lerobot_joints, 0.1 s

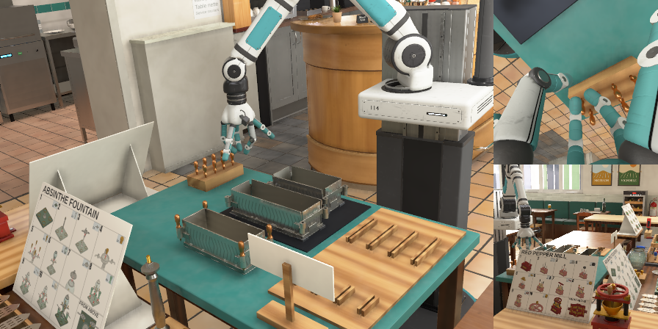R joints 50 31 108 0 40 40, 390 -396 959, 1 -1 -100, -2 -100 1, 24, tips 0 -20 146, 113 -37 129, 12 16 147, -12 16 147, -113 -37 129. Torso joints 745. Base. Camera 1520 599 1497, -70 -61 -37, -62 78 -9
{"j1.pos": 50.3, "j2.pos": 31.4, "j3.pos": 108.0, "j4.pos": 0.3, "j5.pos": 39.5, "j6.pos": 40.5, "grip.pos": 15, "thumb_x.pos": 0.0, "thumb_y.pos": -20.1, "thumb_z.pos": 146.5, "index_x.pos": 113.3, "index_y.pos": -37.0, "index_z.pos": 128.7, "middle_x.pos": 11.8, "middle_y.pos": 16.2, "middle_z.pos": 146.7, "ring_x.pos": -11.7, "ring_y.pos": 15.7, "ring_z.pos": 146.9, "little_x.pos": -112.6, "little_y.pos": -36.7, "little_z.pos": 129.2, "t1.pos": 744.9, "forward.pos": 0.0, "left.pos": 0.0, "turn_left.pos": 0.0}

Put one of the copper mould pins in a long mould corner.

{"j1.pos": 56.2, "j2.pos": 35.2, "j3.pos": 101.4, "j4.pos": 0.0, "j5.pos": 42.9, "j6.pos": 33.8, "grip.pos": 15, "thumb_x.pos": 0.0, "thumb_y.pos": -20.4, "thumb_z.pos": 147.0, "index_x.pos": 113.5, "index_y.pos": -37.1, "index_z.pos": 128.5, "middle_x.pos": 12.3, "middle_y.pos": 16.3, "middle_z.pos": 146.9, "ring_x.pos": -12.1, "ring_y.pos": 16.2, "ring_z.pos": 147.3, "little_x.pos": -112.4, "little_y.pos": -36.1, "little_z.pos": 129.3, "t1.pos": 744.9, "forward.pos": 0.1, "left.pos": -0.2, "turn_left.pos": 0.0}
